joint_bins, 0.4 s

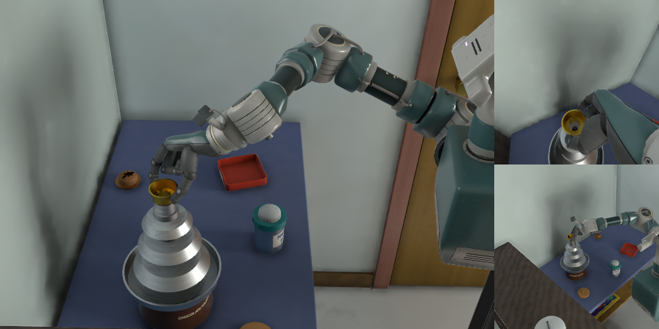R joints 112 9 -91 86 -116 81 -53, 623 150 334, 33 49 -81, 82 -57 -1, 29, tips 15 17 124, 15 77 125, 7 45 63, -10 43 56, -22 42 51. Torso joints 623. Base. Camera 322 929 1051, 14 -77 -63, -98 -19 0

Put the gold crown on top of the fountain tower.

127 128 127 129 126 127 130 38 127 126 129 128 130 129 128 128 128 128 128 128 128 128 128 128 128 128 128
